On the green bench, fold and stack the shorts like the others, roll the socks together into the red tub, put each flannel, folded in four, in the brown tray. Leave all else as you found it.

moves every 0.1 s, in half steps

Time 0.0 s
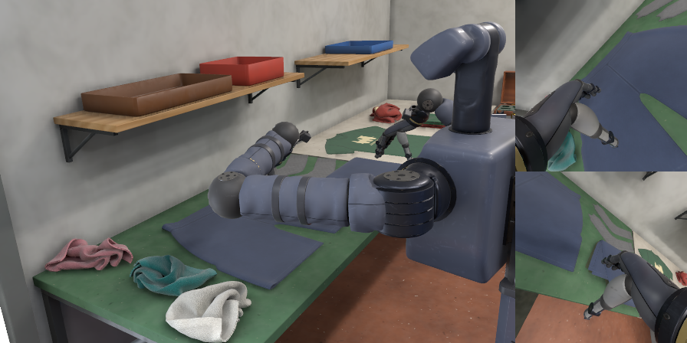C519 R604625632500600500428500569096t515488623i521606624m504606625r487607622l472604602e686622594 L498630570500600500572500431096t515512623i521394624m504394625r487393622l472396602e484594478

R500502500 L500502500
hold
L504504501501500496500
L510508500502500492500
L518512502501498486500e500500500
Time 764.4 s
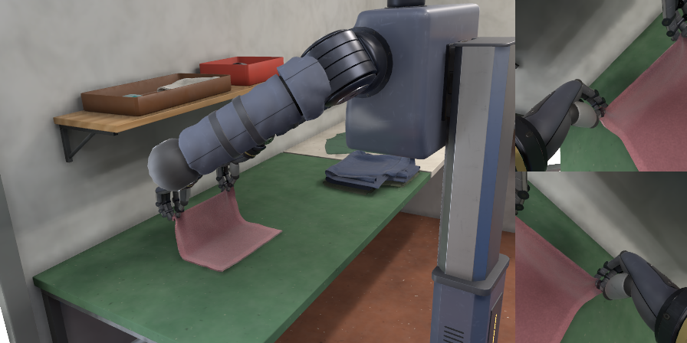C519 R471635603490599505411489544000t516546621i522560627m502555626r487548622l472550609e568561616 L440635556493599508569511428000t513451620i523444625m504442626r488450622l473448610e462570457

R527504481503502505500 L525502481503502505500
R527502479503502505500 L525502479503502505500
R531502478503502507500 L528504477505502503500e501496469
R532504476503502507500e525504510 L530504476507502506500
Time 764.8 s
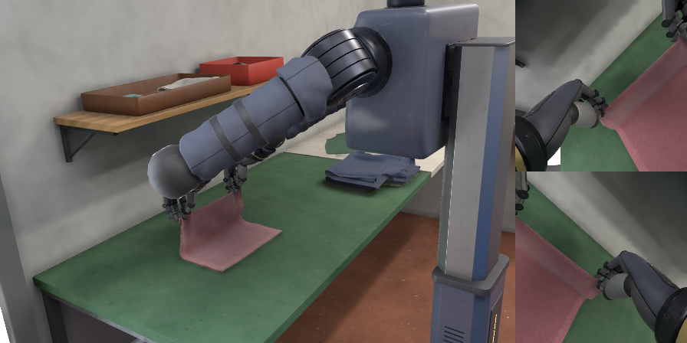C519 R476635598486599507412484545000t516546621i522560627m502555626r487548622l472550609e573563617 L445635552490599511567515428000t513451620i523444625m504442626r488450622l473448610e463571451

R534506477503502507500e523504507 L532504476507502506500
R534508475505500507500 L532508474507502506500
R536512475505500507500 L532510474507500506500
R537516473504500509500 L535516473506500508500
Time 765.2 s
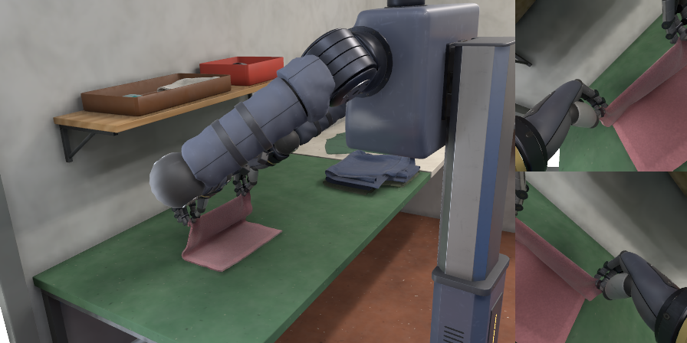C519 R483636594482598510413479545000t516546621i522560627m502555626r487548622l472550609e579566618 L451635548486598516566521428000t513451620i523444625m504442626r488450622l473448610e465573444

R537518473506500510500 L534518475506500508500
R536522475506500510500 L532522474507500506500
R534524475504500509500e521518497 L532524476509500506500
R532526476504500509500 L530526476508500508500
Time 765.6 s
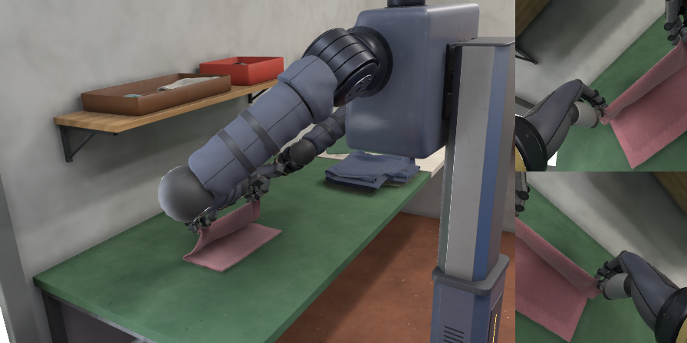C519 R491640588474596514415470544000t516547621i522560627m502555626r487548622l472550609e584572616 L459639542480596522564529429000t513451620i523444625m504442626r488450622l473448610e470577438

R531526478505500507500 L528526477506500508500
R530528478505500507500 L525528479507500506500
R527532481505500507500 L525532481507500506500
R524534483505500507500 L522532482507500506500e515512489
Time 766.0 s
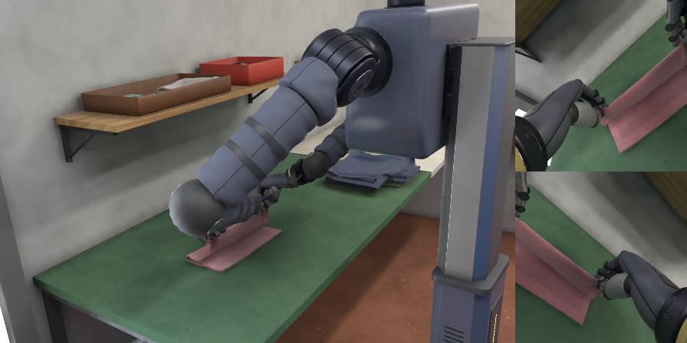C519 R497645583469593517417464543000t516547621i522560627m502555626r487548622l472550609e589578614 L465645538476593527563536431000t513451620i523444625m504442626r488450622l473448610e475582434

R521532486503500507500 L520532486505500505500
R519532488503500507500 L515532487505500505500
R514532491503500507500e506514491 L515532489505500503500
R512530490503500505500e502510492 L512530490503500503500
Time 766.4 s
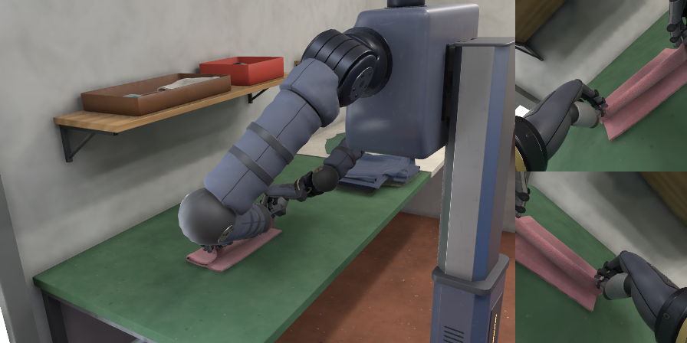C519 R501651581464592519419460542000t516547621i522560627m502555626r487548622l472550609e591583611 L468650536473591530561540432000t513451620i523444625m504442626r488450622l473448610e478585433

R510530492503500503500e502510490 L510530492503500503500
R510530494502500502500e504512491 L508530494503500503500
R507528495501500504500e504512493 L505528495
R505518497 L505520497502500502500
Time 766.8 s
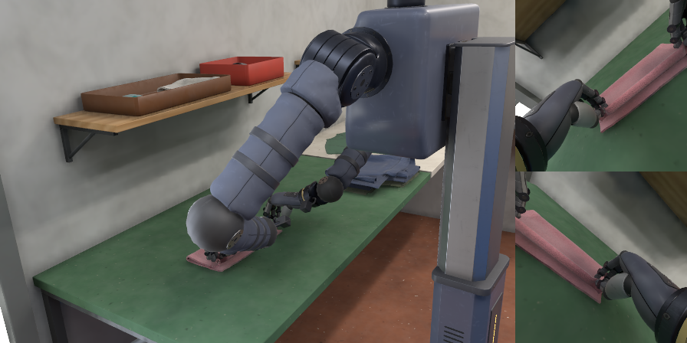C519 R503657579461590520420456541000t516547621i522560627m502555626r487548622l472550609e591586608 L470657534471590532561543433000t513451620i523444625m504442626r488450622l473448610e481588433

R502508498
hold
hold
hold
L498502500
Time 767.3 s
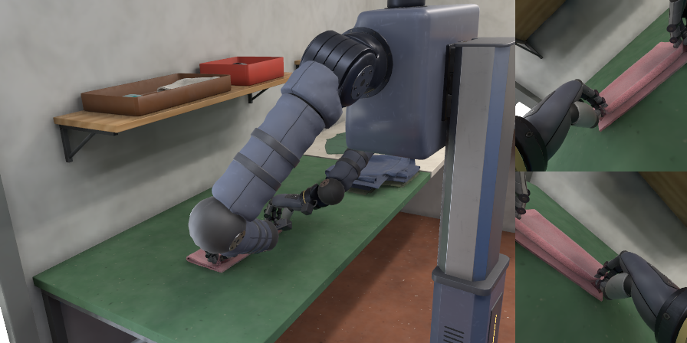C519 R503658579461590520420456541000t516547621i522560627m502555626r487548622l472550609e592586608 L470658534470590533560544433000t513451620i522444625m504442626r488450622l473448610e482589433

R500504500499500496500t505530482i497471487m503488494l500501500 L498502500497498497500t507473483i497523489m500514493
R502504500494500490500t502516493i498481493m502493497r500504500l500504500 L500502498492498492500t504487494i498514495m500509496r500497500l499497500
R502504500493500486500t500495501i499495497m502502499r500511500l500507500 L503502497488498489500t502507502i498501498m500501498r500491500l499492500
R504504501493500484500t499487503i499499498m500504499l500510500 L503504495488500489500t502515504i499497500m501498499l500493500
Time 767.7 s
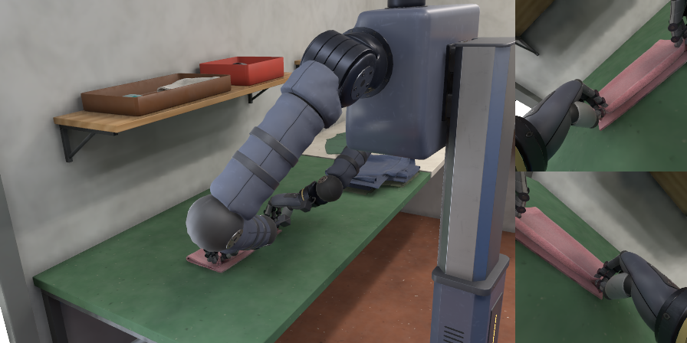C519 R503658579465592518418461542000t516546622i523560627m504556626r487550622l472552609e591585609 L471657534473592529562539432000t513452621i523443626m503442626r488449622l473446610e480588433

R507506497493500486500t499483503i498502498m501506499r500511500l500511500 L503504495488500489500t503519504i498494499m501496499r500491500l500494499
R507504497493500486500t499484503m500506500l501507500 L503502495488500489500t503517503r500494500l500493500
R505502495493500486500t499490501i499506500m500506500r500506500l500507500 L505502497488500489500t501511501i499494500m501495500r500493500l500492500
R505500497492500488500t500497500i500504500l500505500 L507504497490500490500t500503500i500497500m500497500
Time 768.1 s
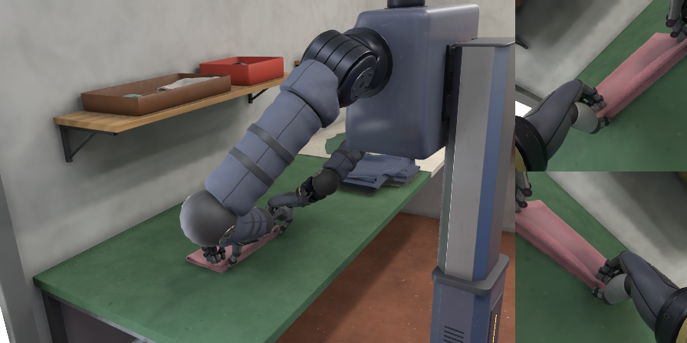C519 R505658578475596513415472544018t515529625i521562625m504563625r487562622l473563609e590583611 L472658532481596520565528430018t516471625i521438625m504438625r488438622l472437609e478585434

R505502497492500488500t500498499i500505500m500504500r500505500l500506500 L505502497490500490500t499502499i500495500m500495500r500495500l500494500
R505502495492500488500 L506502493490500492500
R505502495494500488500t500496500i500505500m500505500r500505500l500505500 L506502493490500492500t499504500i500495500m500495500r500495500l500495500
R507502495496500489500e490482510 L505502495492500492500t500503500
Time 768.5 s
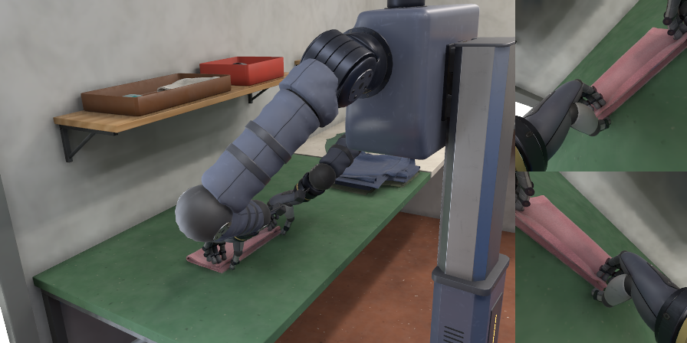C519 R507658577485599508413483546027t515526624i521568625m504568625r487568622l473570609e589581612 L473658531488599512567517428028t515474624i521432625m504432625r488432622l473430609e476584435

R507502495496500491500t500494500i500505500m500505500r500505500l500505500 L505502495494500492500t500505500i500495500m500495500r500495500l500495500
R507502497495500493500t500496500l500504500 L505502495493500494500
R505504497497500495500 L505502495495500495500
R502502498498500498500m500501500 L502502498r500499500
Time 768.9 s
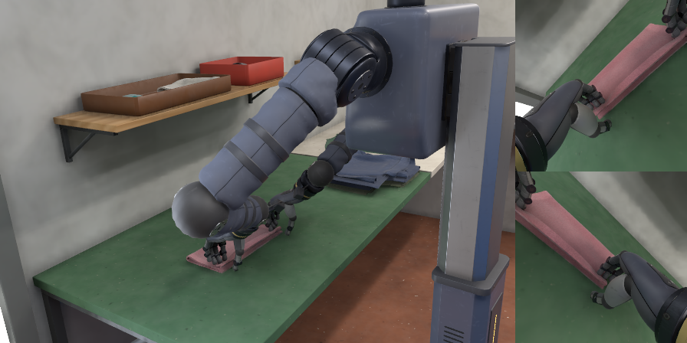C519 R508658576490599505412489546036t515521624i521573625m504572625r487573622l473575609e588579613 L474658530493599508568511427036t515479624i521427625m504427625r487427622l473425609e475583436

hold
hold
hold
R500494502 L500494500
R500484502 L498484502e488484499
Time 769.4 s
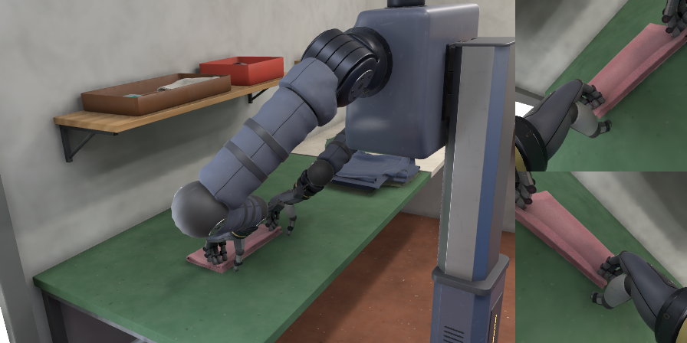C519 R508658576491599505412490546037t515521624i521573625m504573625r487573622l472576609e588579613 L475658529494600508568510427037t515479624i521427625m504427625r487427622l473425609e475582435

R498476502500500498500 L496476501
R495474503498500498500 L498472502498502500500
R495472503497500497500 L498472502497502497500
R498472502497500495500 L497472503497500497500
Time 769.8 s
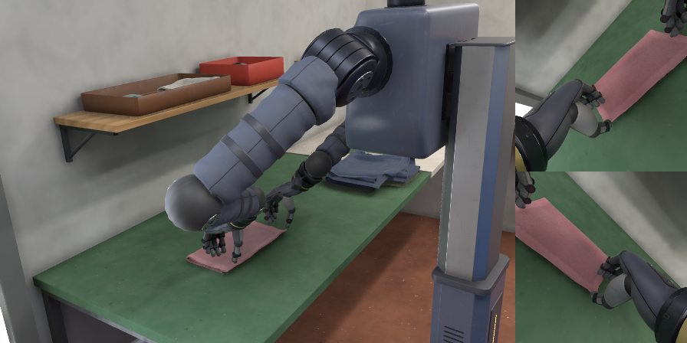C519 R508652577492600504412491546037t515521624i521573625m504573625r487573622l472576609e588576615 L474652530494600506567509427037t515479624i521427625m504427625r487427622l473425609e472579435

R498474502497500495500 L497476503497500497500
R498480502497500495500 L500480502497502497500
R498490502 L498490502
L500498500498500500500
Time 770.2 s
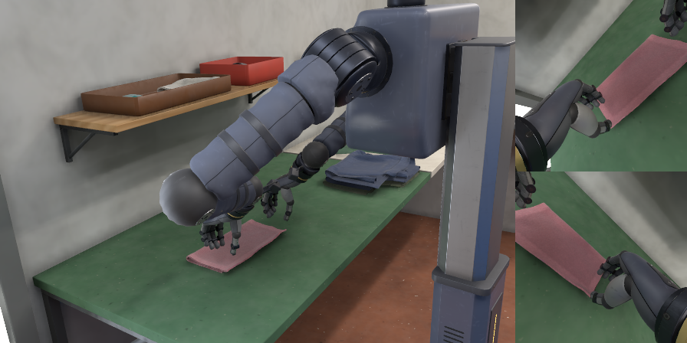C519 R507647577495600502411495546037t515521624i521573625m504573625r487573622l472576609e587573617 L474647530496600504567506426037t515479624i521427625m504427625r487427622l473425609e471577435

L500502500
hold
R500502500500498500500t500499500i500501500m500501500r500501500l500501500 L500500500
R495496497500492498500 L497492493
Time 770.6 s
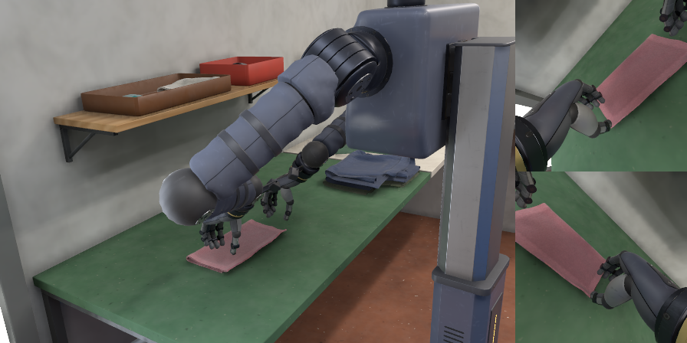C519 R507647577496600502411495545038t515520624i521573625m504573625r487574622l472576609e587573617 L474646530496600504567505426037t515479624i521427625m504427625r487427622l473425609e470577435

R489490495500484498500t500498500m500501500r500502500l500501500e487476511 L494484488
R485488493500480498500i500501500m500501500l500501500e485470513 L493480484500500498500
R483488494500478498500t500498500i500502500m500502500r500502500l500502500 L493480484
R483488492498476498500 L493478484
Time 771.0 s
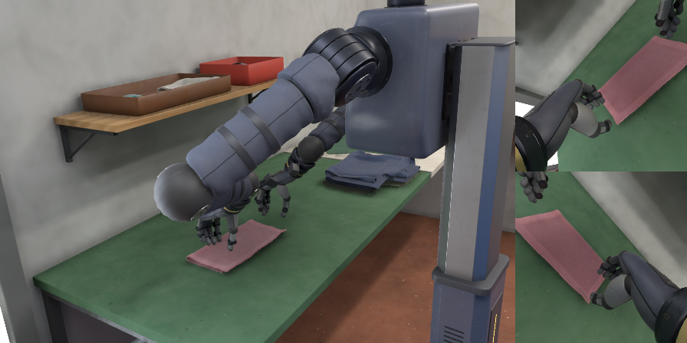C519 R504644575497600502405497531041t515519624i521575625m504575625r487576622l472578609e585569618 L472642527497600504567505426037t515479624i521427625m504427625r487427622l473425609e469573432

R483488492498476498500t500498500i500502500m500502500r500502500l500502500 L495476485498500500500
R483490492498474498500 L494476482
R481492492498472498500t500498500i500502500m500502500r500502500l500502500 L492476482
R479494491499472496500 L492476480500498498500
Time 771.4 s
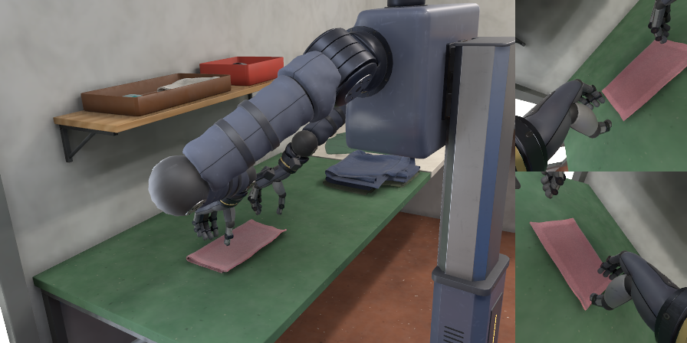C519 R500642574499600500401499512045t515517624i521577625m504577625r487578622l472580609e582564620 L471636523497600503567504426037t515479624i521427625m504427625r487427622l473425609e469569428

R477496491501472496500t500498500i500502500m500502500r500502500l500502500 L492476482
R477498491500470498500 L492476480498500498500
R478502489500468500500t500497500i500502500m500502500r500503500l500502500e469464503 L490476479
R478504487498466500500r500502500l500502500 L492476482e492464482
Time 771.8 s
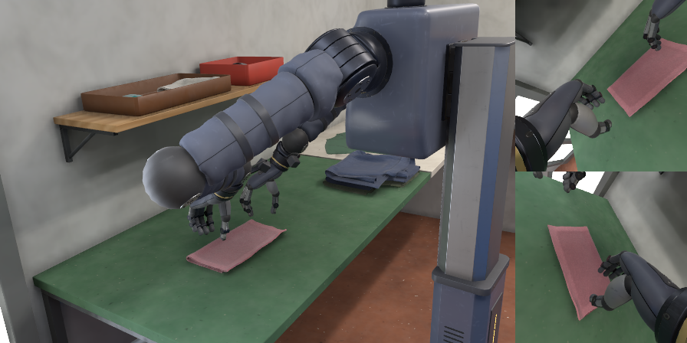C519 R496641571500600501401500489049t514515624i521579625m504579625r487580622l472582609e576558620 L469630519498600503568503426037t515479624i521427625m504427625r487427622l473425609e468564423

R478506487498466500500t501497500i500503500m500503500r500503500l500503500 L492478482498500500500e494466482
R476506488500466500500m500502500 L492478482
R476508487500466500500t500498500i500503500m500503500r500502500l500502500 L492480480498500498500
R476508487500466500500t500498500 L492478480
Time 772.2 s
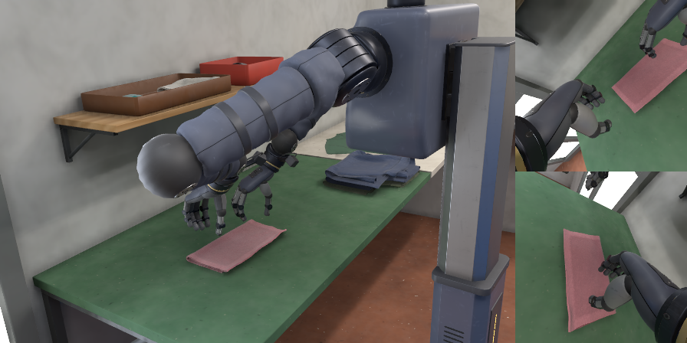C519 R491643568500600500407501464055t515512624i521582625m504582625r487582622l472585609e566550618 L467625515499600502568502426037t515479624i521427625m504427625r487427622l473425609e468558419

R478510487500468500500t500498500i500502500m500502500r500502500l500502500 L492480482
R478510487500470500500t500498500 L492480482498500500500
R480510489500472502500t500498500i500502500m500502500r500502500l500502500 L492480482
R483508494500478502500 L495484487
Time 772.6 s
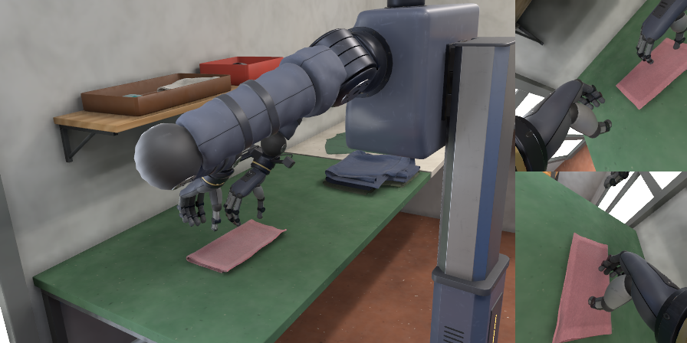C519 R486644566499600500417500444059t515510624i521584625m504584625r487584622l472587609e551539610 L465620511499600501568501426037t515479624i521427625m504427625r487427622l473425609e469553415

R490506498500486500500 L498490491
R492504498500490500500e470472471 L499494494498500498500e503492495
R493504496500490500500e487490487 L499494494e502488492
R495508497500488500500t500499500i500501500m500501500r500501500l500501500e495500495 L499494494e499482494
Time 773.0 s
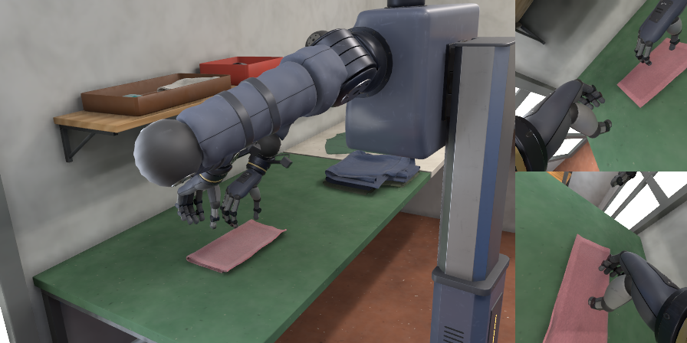C519 R484645565499600500422500437060t515509624i521585625m504585625r487585622l472587609e544534604 L465618509500600500568500426037t515479624i521427625m504427625r487427622l473425609e469551413

R491514496500484498500e490506490 L498488491e503480488
R485520493500480498500t500498500i500501500r500502500 L497482487
R485526493500478500500 L498480483
R485530493500478500500i500501500m500501500l501501500e488524481 L500482484
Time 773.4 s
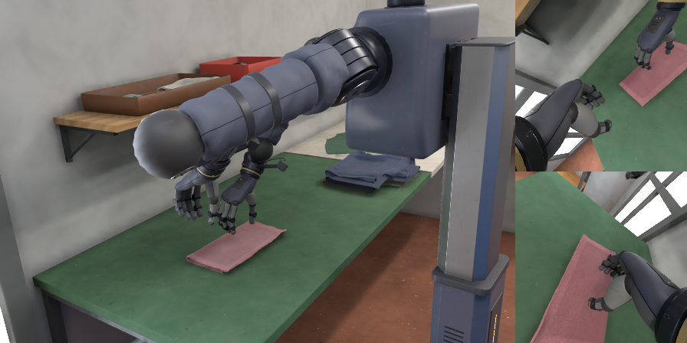C519 R482649564500600500432500426062t515508624i521585625m504585625r487587622l472588609e541538600 L465614506500600500568500426037t515479624i521427625m504427625r487427622l473425609e470547411

R485532495500478500500t500499500e490532481 L500482484
R487530495500480500500e492528482 L499482485
R492518498500488502500e494516490 L498488491
R496508499e500502500
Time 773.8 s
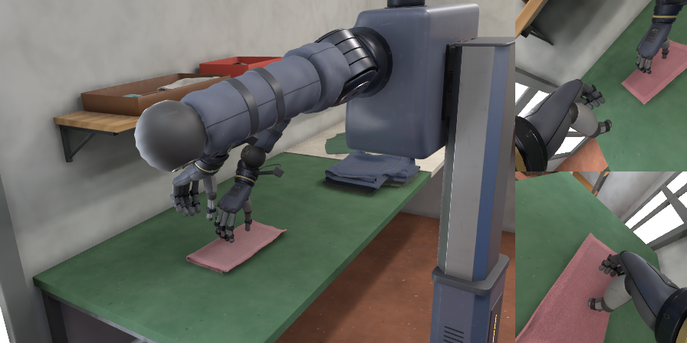C519 R479653563500600500441500419064t515507624i521586625m504586625r487587622l473589609e539546596 L464611504500600500568500426037t515479624i521427625m504427625r487427622l473425609e472544407

R498502500500498500500e502492502
R500502500 L502504500
R500502500500500500500
R500504500
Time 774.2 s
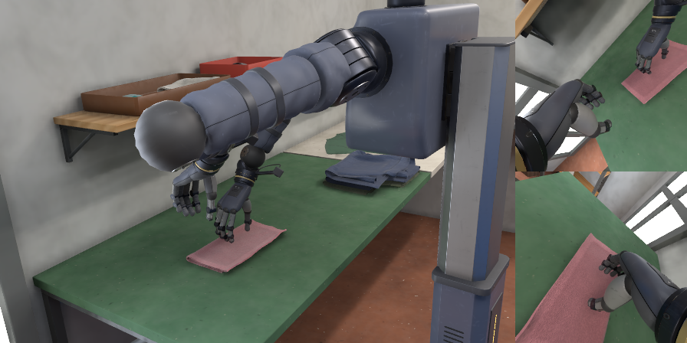C519 R479654563500600500442500419064t515507624i521586625m504586625r487587622l473589609e539546596 L465611504500600500568500426037t515479624i521427625m504427625r487427622l473425609e472544407

R500518500
R498532500e506526499
R498526500
R500512502
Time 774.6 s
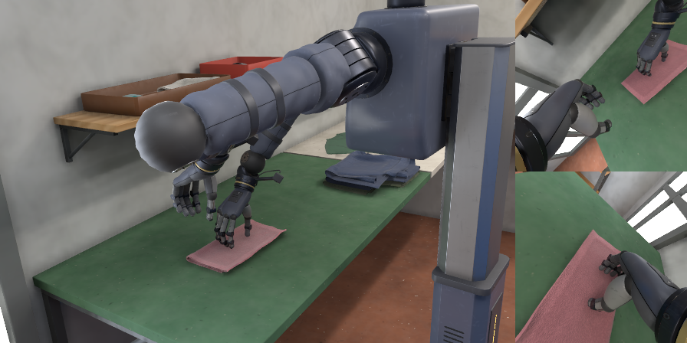C519 R479658563500600500442500419064t515507624i521586625m504586625r487587622l473589609e540551595 L465611504500600500568500426037t515479624i521427625m504427625r487427622l473425609e472544407

hold
hold
hold
R500506500
R500512500
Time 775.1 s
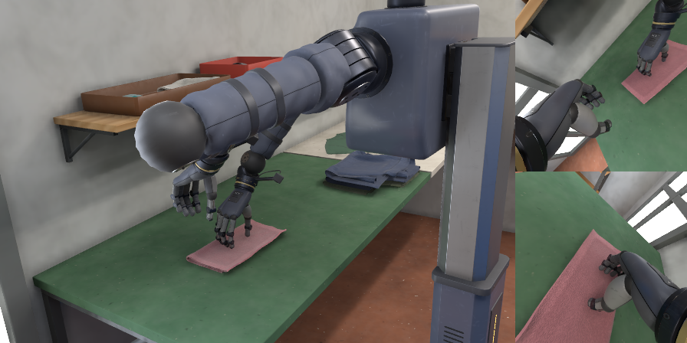C519 R479658563500600500442500419064t515507624i521586625m504586625r487587622l473589609e540551595 L465611504500600500568500426037t515479624i521427625m504427625r487427622l473425609e472544407

R500514500
R500514500
R500512500
Ri500501500
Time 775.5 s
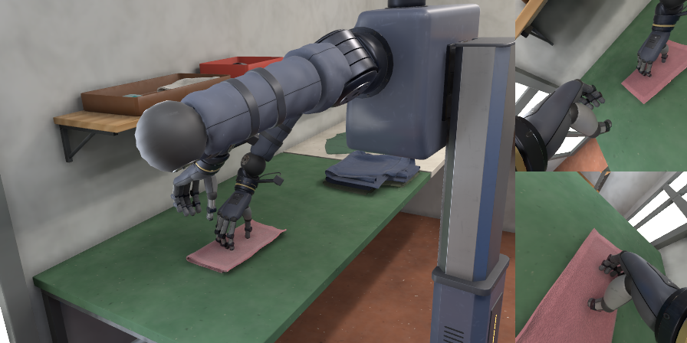C519 R479659563499600500442500419064t515507624i521586625m504586625r487587622l473589609e540553595 L465611504500600500568500426037t515479624i521427625m504427625r487427622l473425609e472544407

hold
R500508500t500503500i500498500m500498500r500498500l499499500
Rt500509500i500495500r500494500l499494500
R500510500t501518499i500491500m500496500
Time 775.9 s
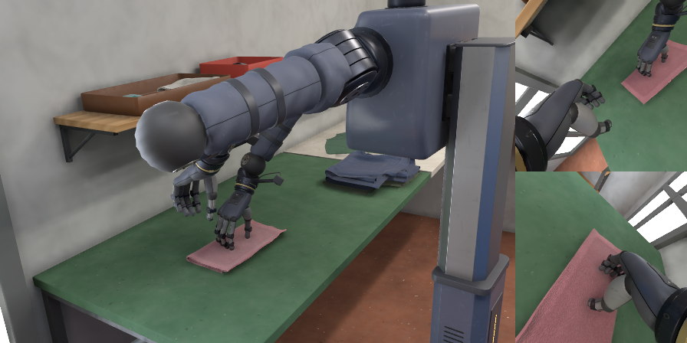C519 R479659563499600500442500419062t515508624i521585625m504585625r487585622l473586610e540553595 L465611504500600500568500426037t515479624i521427625m504427625r487427622l473425609e472544407

Rt501524497i500487499m500494499r500495500l500496499
Ri500488499m500493499r500495500l500497499
Rt501510498i500491499m500493500r500492500l500493500
Rt500502500i500494500m500494501r500492500l500493500
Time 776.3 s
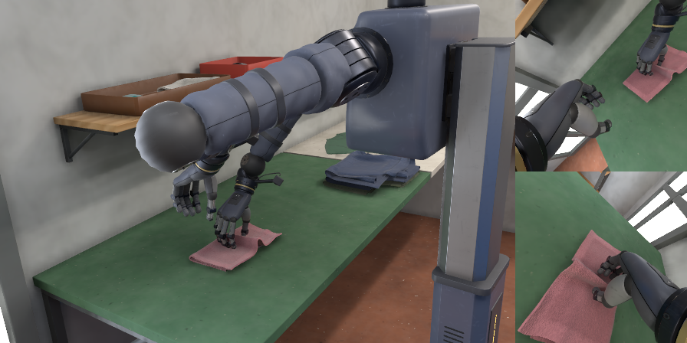C519 R479660563499600500442500419033t516529622i521575625m504579624r487579622l472580609e540553595 L465611504500600500568500426037t515479624i521427625m504427625r487427622l473425609e472544407

Rt500497501i500497500m500497501r500496500l500496500
Rt499490502i500503501m500501501r500502500l500503500
R503510503t499486502i500506501m500504501r500506500l500506500
Rt499486502i500507501r500506500l500506500
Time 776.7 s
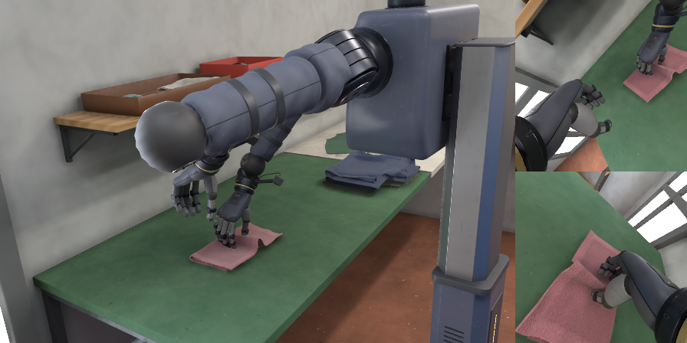C519 R479660563499600500442500419036t515523623i521574625m504576625r487576622l472578609e540553595 L465611504500600500568500426037t515479624i521427625m504427625r487427622l473425609e472544407

Rt500488501i500507501m500504501
Rt500491500i500506500
R500510500t500493500i500506500m500504500
Rt500499500i500501500m500502500r500497500l500497500
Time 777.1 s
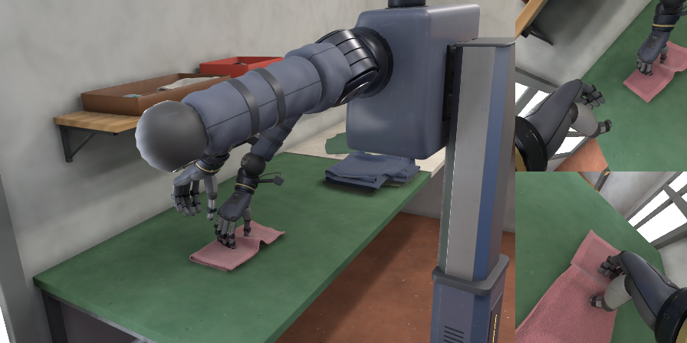C519 R479659563499600500442500419050t515513624i521578625m504578625r487579622l472582609e540553595 L465611504500600500568500426037t515479624i521427625m504427625r487427622l473425609e472544407

R502508500t501509500i500496500m500498500r500493500l500493500
R502508500t501520498i500489499m500495500
Rt502531493i500484497m500492499
R502510500t503531491i500483496m500491498r500497500l500497500
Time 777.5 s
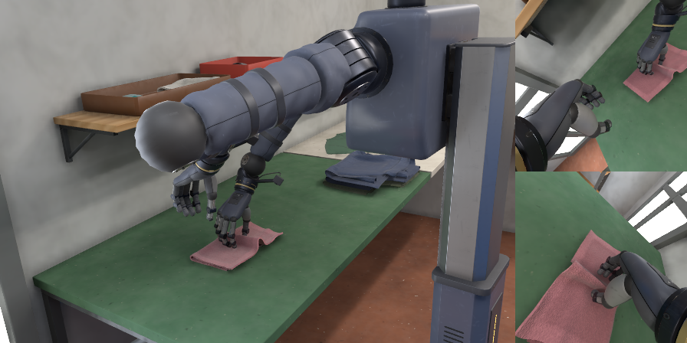C519 R479659563499600500442500419028t515529623i521571625m504575624r487573622l472575609e540553595 L465611504500600500568500426037t515479624i521427625m504427625r487427622l473425609e472544407

Rt502518495i500488498m500492499r500495500l500495500
Rt500501501i500495500r500494500l500494500
R502510502t499495503i500497501m500497501r500495500l500494500
Rt499494503r500495500l500495500
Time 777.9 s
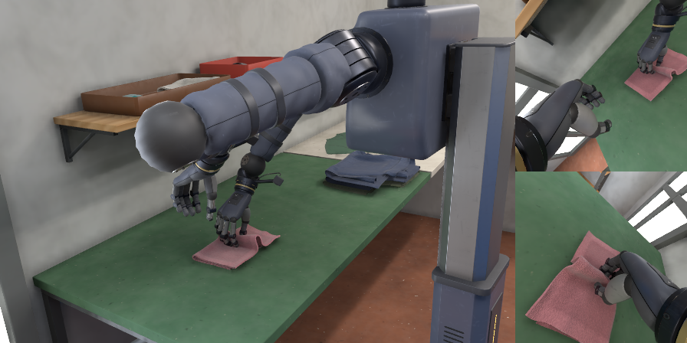C519 R479660563499600500442500419013t516539621i521565624m504569624r487567622l472569609e540553595 L465611504500600500568500426037t515479624i521427625m504427625r487427622l473425609e472544407

Rt499494502i500498500m500498501r500496500l500496500
Ri500499500r500496500l500497500
Rt500495501i500501500m500500501r501500500l501500500
Rt500491502i500504501m500503501r500505500l500505500
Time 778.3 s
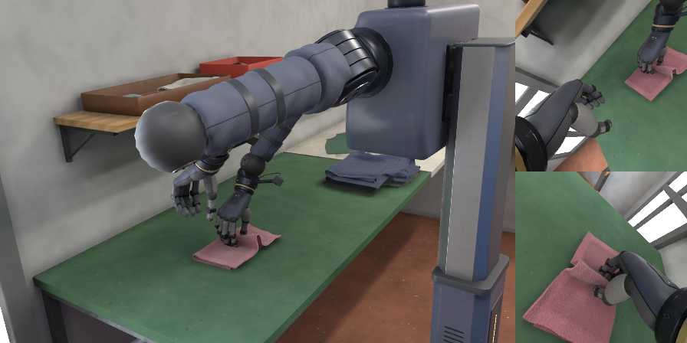C519 R479660563499600500442500419017t515534622i521564624m504567625r487563622l472565609e540553595 L465611504500600500568500426037t515479624i521427625m504427625r487427622l473425609e472544407

Rt500489502i500507501m500504501r500508500l500509500
Rt499489502i500507501m500504501r500508500
R502510500t499490501i500508501m500504501
Rt499491501i500507501m500504501
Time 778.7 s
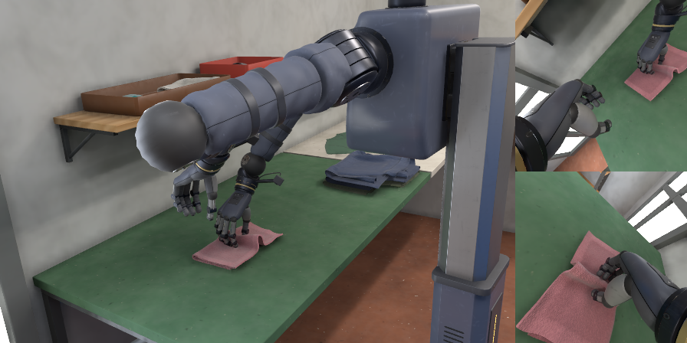C519 R479659563499600500442500419031t515524624i521570625m504570625r488572622l472574609e540553595 L465611504500600500568500426037t515479624i521427625m504427625r487427622l473425609e472544407

Rt500492501i501506501
Rt500498500i501503500m500502500r500497500l500497500
Rt501507499i500498500m500499500r500493500l500494500
Rt501516497i500493499m500496499
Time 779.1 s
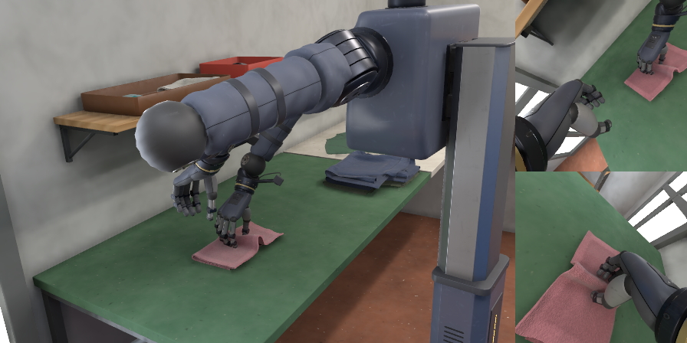C519 R479659563499600500442500419034t515522624i521571625m504571625r488570622l472571609e540553595 L465611504500600500568500426037t515479624i521427625m504427625r487427622l473425609e472544407

R502510500t502525493i499488497m500493498
Rt503531489i499484496m500491498
Rt503526489i499485495m500492498r500498500l500498500
Rt502516494i500488497r500498500l500497500
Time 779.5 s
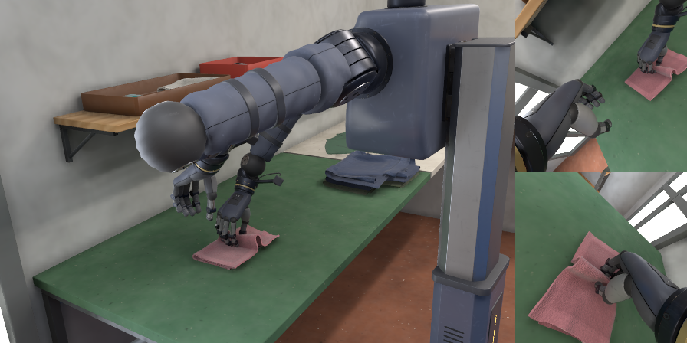C519 R479660563499600500442500419008t516542620i520564624m504565624r488565622l472567609e540553595 L465611504500600500568500426037t515479624i521427625m504427625r487427622l473425609e472544407

R502510502t501511496i500490498m500494499r500497500l500496500
Rt501508497i500491498r500497500
Rt501508497r500497500l500497500
Rt501510497i500490498m501494499r500497500
Rt502520491i500485495m501492498
Rt503524488i500482494m501490497
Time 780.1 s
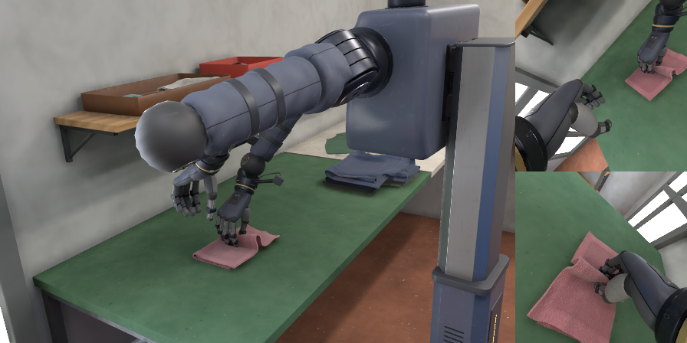C519 R479660563499600500442500419007t517541621i521563625m504563625r488560622l472562609e540553595 L465611504500600500568500426037t515479624i521427625m504427625r487427622l473425609e472544407

Rt504530483i499478492m500488496r500498500l500499500
Rt504531482i499478491
Rt504531482i499477491m500488495l500498500
Rt504532481m501488495r500497499l500498500
R502510502i498476490
Rm501487495l501498500
Rt504532481
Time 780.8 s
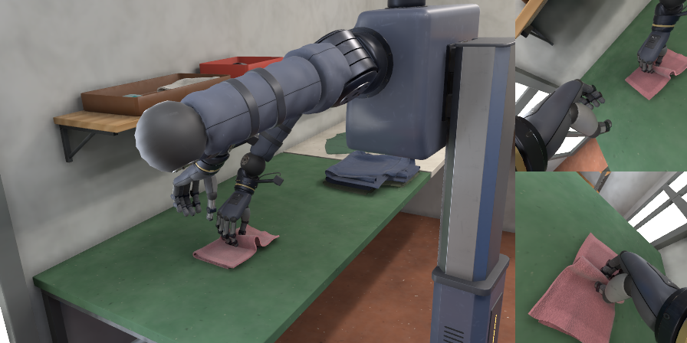C519 R479659563499600500442500419005t516542621i518563625m504562625r487558622l472560609e540553595 L465611504500600500568500426037t515479624i521427625m504427625r487427622l473425609e472544407

hold
hold
Rt506532481
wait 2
Ri504475490r500498500
Re510506510
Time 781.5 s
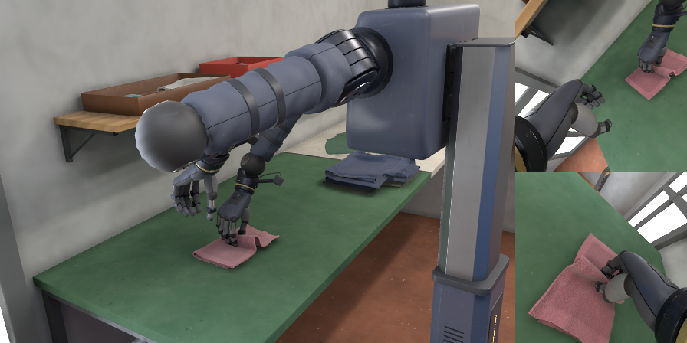C519 R479659563499600500442500419005t516542621i518563625m504561625r487558622l473558609e540553595 L465611504500600500568500426037t515479624i521427625m504427625r487427622l473425609e472544407

Re517514516
Ri501474490m500487495e519516517
Re519516515
Rt504533481l500499500e519518515
